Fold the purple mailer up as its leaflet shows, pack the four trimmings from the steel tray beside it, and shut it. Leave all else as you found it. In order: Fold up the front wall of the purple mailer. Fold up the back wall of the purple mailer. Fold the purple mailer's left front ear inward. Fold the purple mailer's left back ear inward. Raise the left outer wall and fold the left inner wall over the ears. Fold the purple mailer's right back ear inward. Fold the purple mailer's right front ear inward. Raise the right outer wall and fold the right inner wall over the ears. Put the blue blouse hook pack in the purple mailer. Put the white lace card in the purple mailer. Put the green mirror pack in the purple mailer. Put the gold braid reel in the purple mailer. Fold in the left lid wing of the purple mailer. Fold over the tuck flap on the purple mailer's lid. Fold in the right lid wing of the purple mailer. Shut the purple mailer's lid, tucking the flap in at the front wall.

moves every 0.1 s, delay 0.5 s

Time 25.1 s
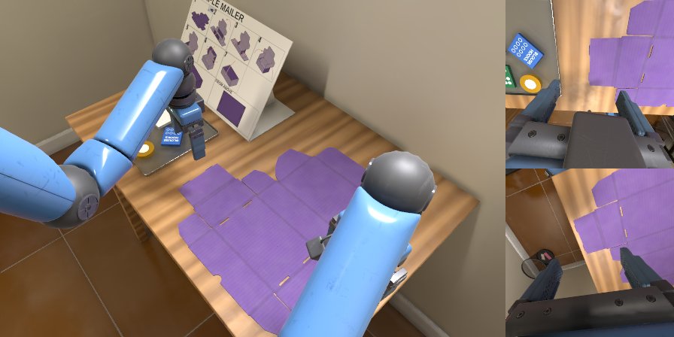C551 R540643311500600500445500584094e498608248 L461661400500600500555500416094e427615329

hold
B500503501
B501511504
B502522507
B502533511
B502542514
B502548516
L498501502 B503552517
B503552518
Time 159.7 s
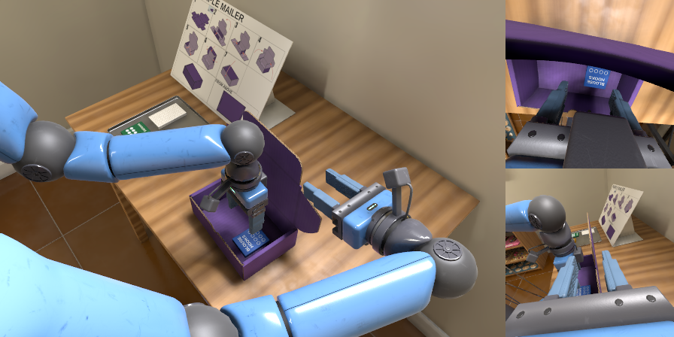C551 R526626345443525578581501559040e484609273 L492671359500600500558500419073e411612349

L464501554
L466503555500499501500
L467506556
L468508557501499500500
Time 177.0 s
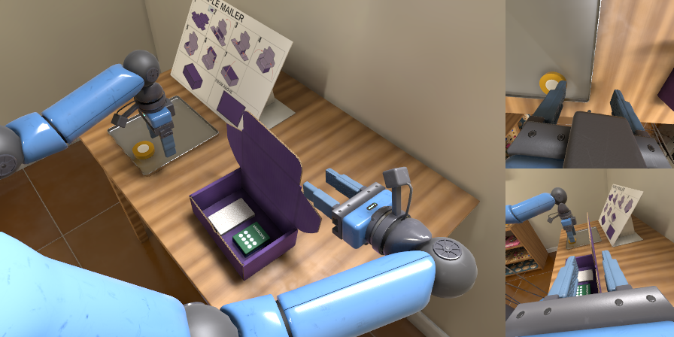C551 R526626345443526578581501559040e484609273 L434678416501600499558499419074e386617353

hold
L500500500
L499501500
L500510500
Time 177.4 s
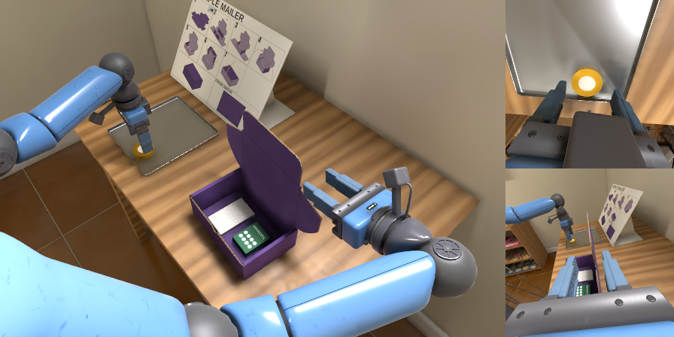C551 R526626345443526578581501559040e484610273 L421683423500600500558500419074e384617353

L500519500
L500521501
L500520501500500500497
L500512500500500500496
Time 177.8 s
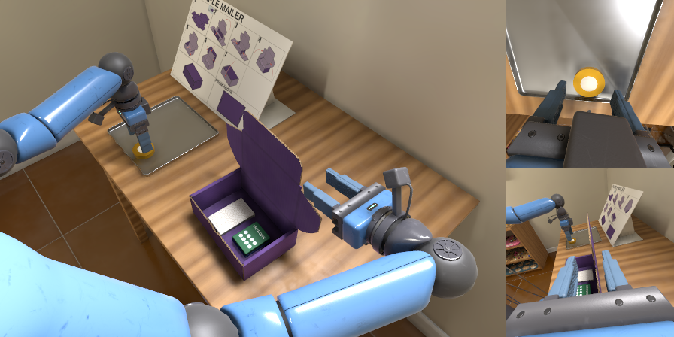C551 R526626345443526578581501559040e484609273 L421684423500600500558500419074e384617353

hold
L500499499500500500497
hold
L500500500500500500497
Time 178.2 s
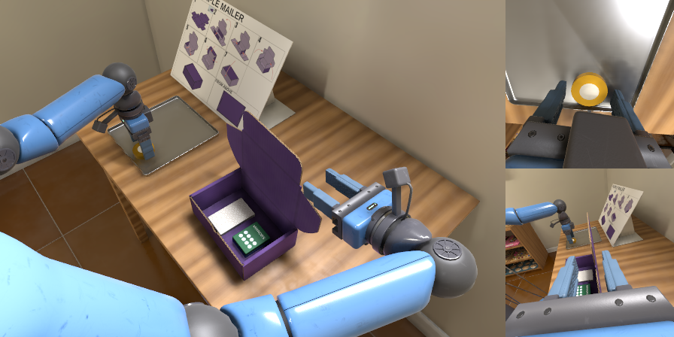C551 R526626345443526578581501559040e484610273 L422693423500600500558500419073e385617355

hold
L500500500500500500497
hold
L500499500500500500497
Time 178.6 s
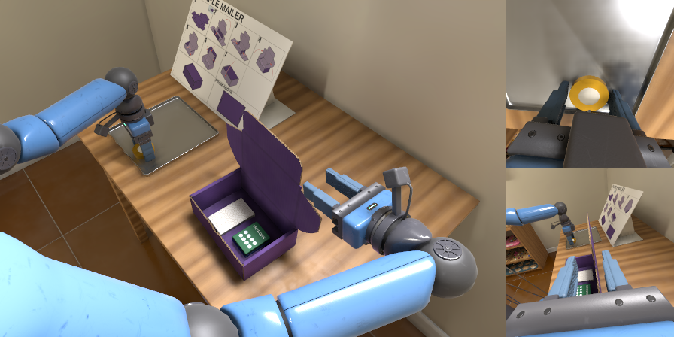C551 R526626345443526578581501559040e484609273 L422693423500600500558500419067e385617355

hold
hold
L500498500
L500487499
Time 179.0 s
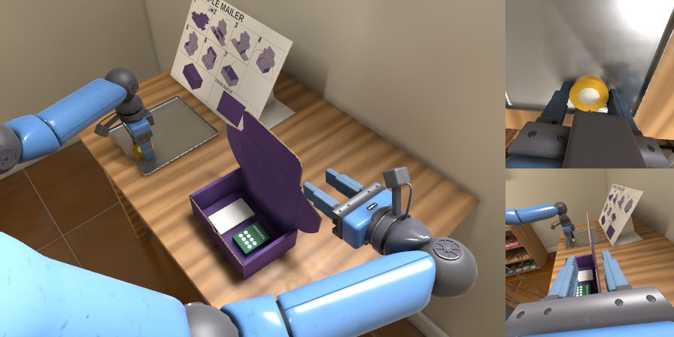C551 R526626345443526578581501559040e484609273 L422693423500600500558500419061e385617355

L502476497
L510470491
L521468485
L536471477
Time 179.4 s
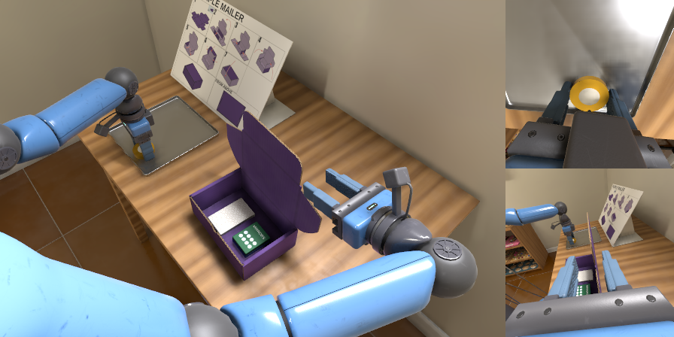C551 R526626345443526578581501559040e484609273 L422693423500600500558500419059e385617355

L548477470
L554482467
L555487465
L554491462
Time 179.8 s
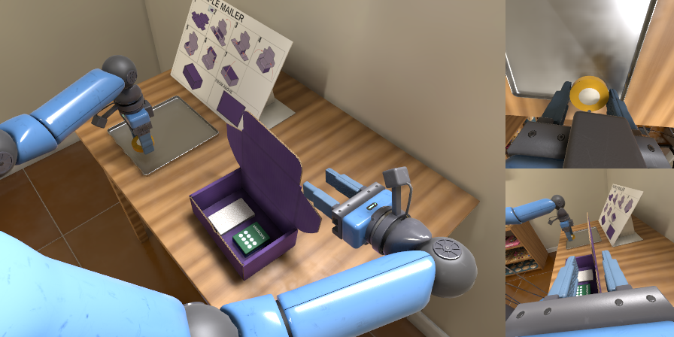C551 R526626345443526578581501559040e484609273 L429679418500600500558500419059e384617352

L553493460
L550496456
L547499453
L543501452
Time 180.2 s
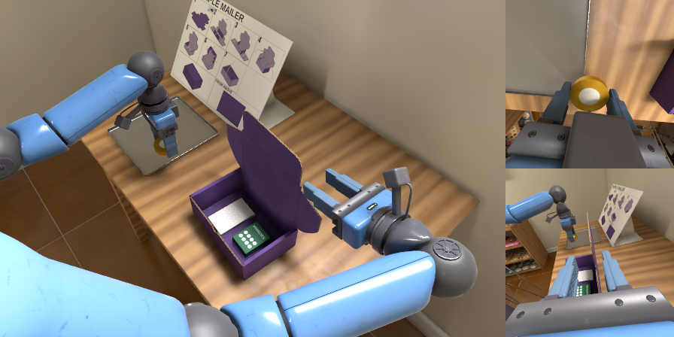C551 R526626345443526578581501559040e484609273 L449672405499600500558501419059e389617353

L539502454
L530502463
L519502474
L509501487
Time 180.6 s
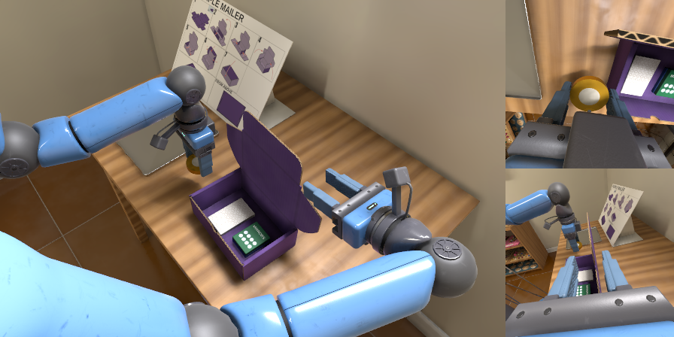C551 R526626345443526578581501559040e484609273 L474670383499600500558501419059e399615353

L503501496
hold
hold
hold
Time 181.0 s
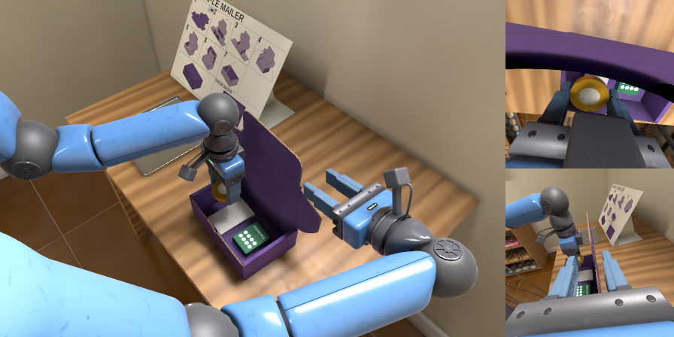C551 R526626345443526578581501559040e484610273 L485671370499600500558501419059e407613350

hold
L500511500
L500524501
L499530501
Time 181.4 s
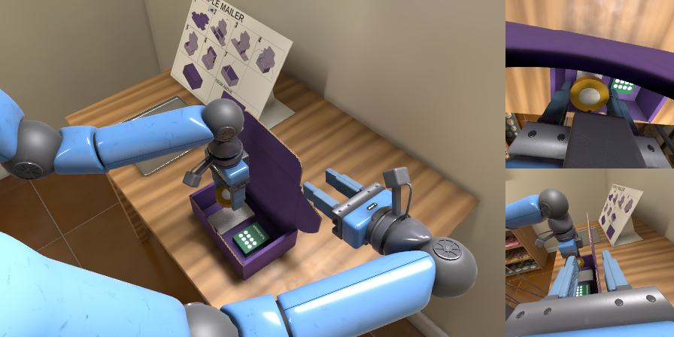C551 R526626345443526578581501559040e484609273 L485671369500600500558500419059e408613350

L500531500
L500529499
L500524499500500499507
L499514500
hold
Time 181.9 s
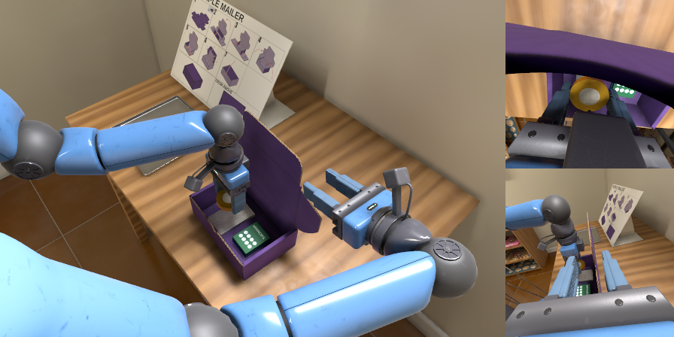C551 R526626345443526578581501559040e484610273 L485680369500600500558500419059e408612351

hold
L500497500
L500487500
L499473500500500500497
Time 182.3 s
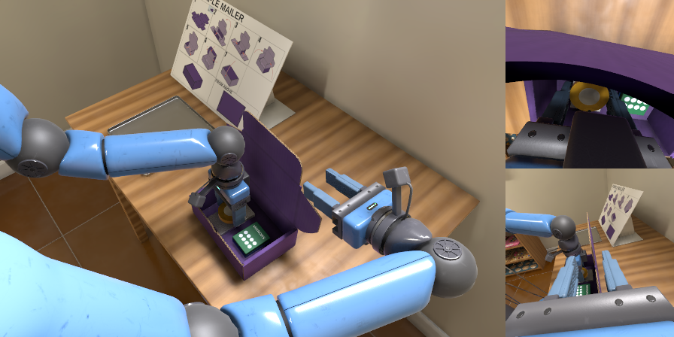C551 R526626345443526578581501559040e484610273 L485691369500600500558500419065e410612351

L497458502
L494449505500502500496
L491454511498511495500
L489462515495521489500
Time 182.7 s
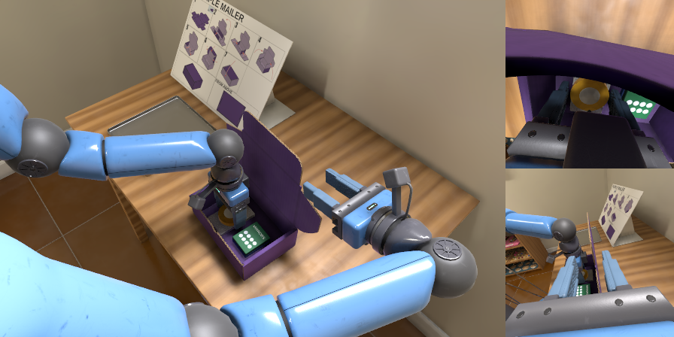C551 R526626345443526578581501559040e484610273 L485688369501600500558499419066e409612351

L489466518495527486497
L489467520497530485500
L490471520499531486497
L491475519500531487500
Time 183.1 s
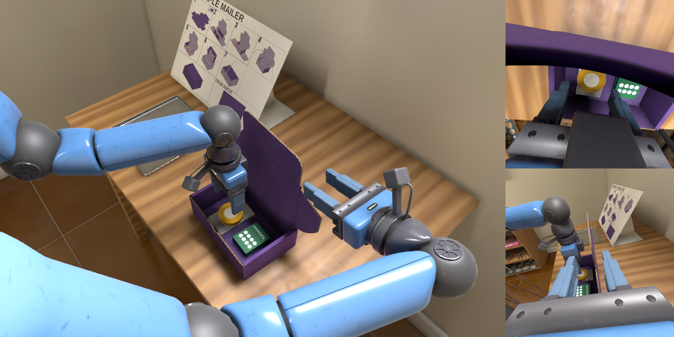C551 R526626345443526578581501559040e484609273 L484670370502600499555498417064e404614351

L493479520501531487497
L494482521502531487500
L498485523501531487497
L503488526501531487500
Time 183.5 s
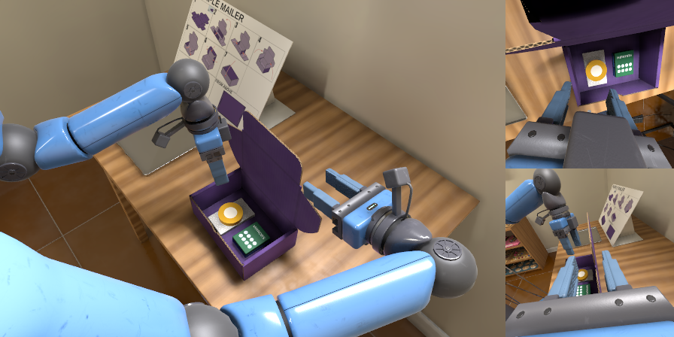C551 R526626345443526578581501559040e484609273 L479655379521597488515485402056e396616352

L510491530500531487497
L515493532498529488500
L515496528497524491497
L512498520497517493500
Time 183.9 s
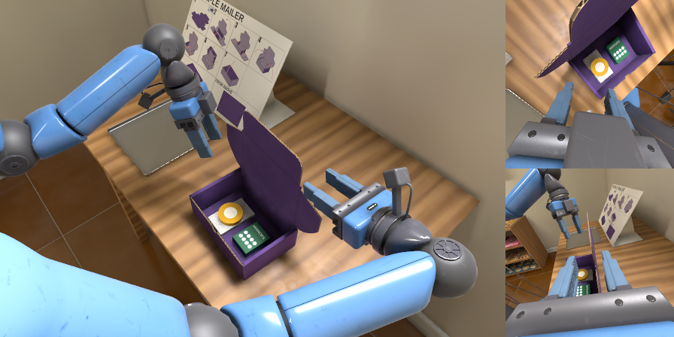C551 R526626345443526578581501559040e484609273 L476646389533591475459490409050e396615357

L506498510498509496497
hold
hold
hold
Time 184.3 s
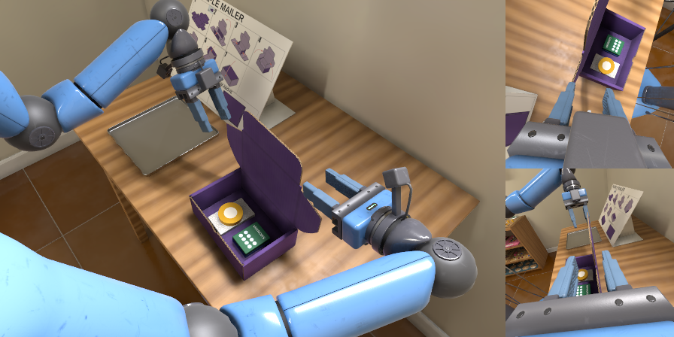C551 R526626345443526578581501559040e484610273 L481643402534584457424498435044e406609371

hold
hold
R491504513 L504510495
R481508525500500499500 L507519490
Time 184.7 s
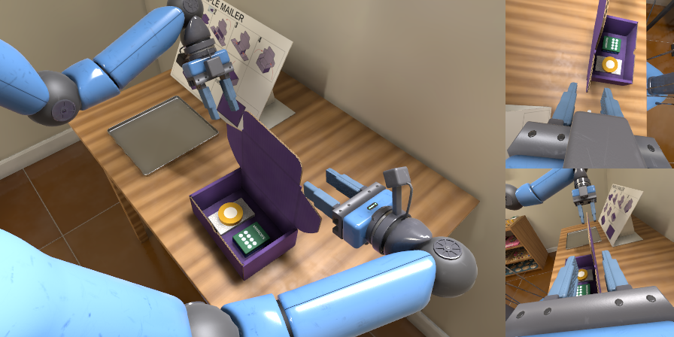C551 R526626345443526578581501559040e484610273 L483642405533582453419499442041e409606375

R479509527 L508521489500500501500
R482507523500500499460 L506518491500499501460
R490504514 L504510494
R497502504
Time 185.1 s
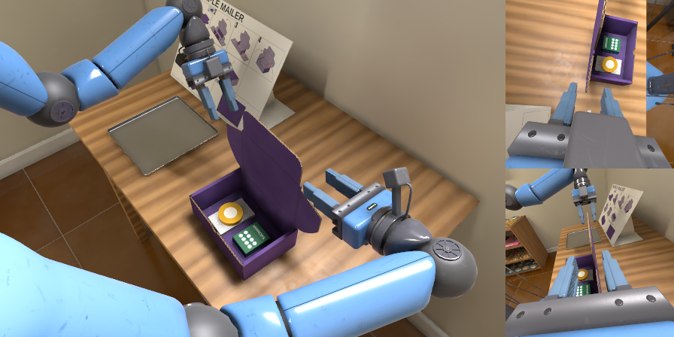C551 R525627347443526578581501559040e483610274 L484644404533582453419499442041e409607375

L500500500
hold
hold
hold
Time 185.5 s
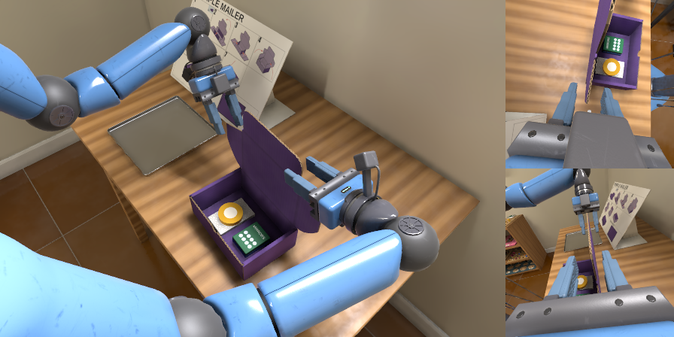C551 R517630357443527578581500559040e479611276 L486651400532582453419498441041e409607372

hold
hold
hold
hold
